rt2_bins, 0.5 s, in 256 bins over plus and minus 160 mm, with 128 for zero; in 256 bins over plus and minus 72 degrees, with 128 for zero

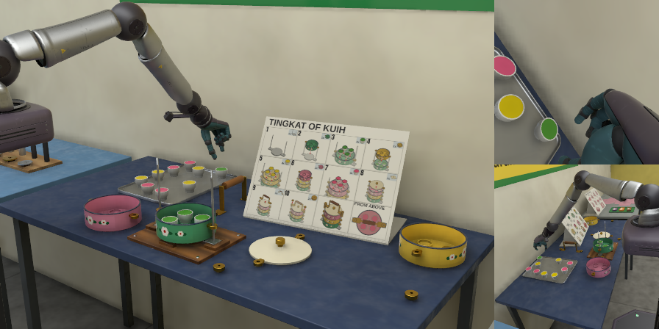R 768 -74 106, 18 -19 -97, 95 30 12, 32, tips 15 14 124, 15 79 125, 6 43 74, -10 40 66, -21 39 60. Base. Camera -697 -1315 659, 76 58 -30, 61 -80 -1

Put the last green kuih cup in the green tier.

0 137 133 102 127 128 127 171 128 128 128 128 128 128 128 128 128 128 128 128 128 128 128 128 128 128
